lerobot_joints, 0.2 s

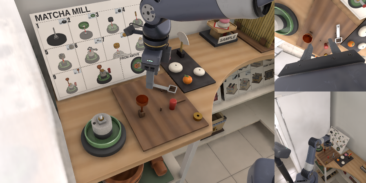R joints 33 36 76 0 67 -25, 470 -269 142, 0 0 -100, -14 -99 0, 56. Torso joints 516. Camera 453 244 596, 9 -70 -71, -99 -14 1
{"j1.pos": 33.4, "j2.pos": 36.3, "j3.pos": 76.3, "j4.pos": 0.2, "j5.pos": 67.4, "j6.pos": -25.4, "grip.pos": 51, "t1.pos": 515.9}

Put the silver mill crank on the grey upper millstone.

{"j1.pos": 39.9, "j2.pos": 36.0, "j3.pos": 78.9, "j4.pos": -0.3, "j5.pos": 65.0, "j6.pos": -29.2, "grip.pos": 51, "t1.pos": 515.9}
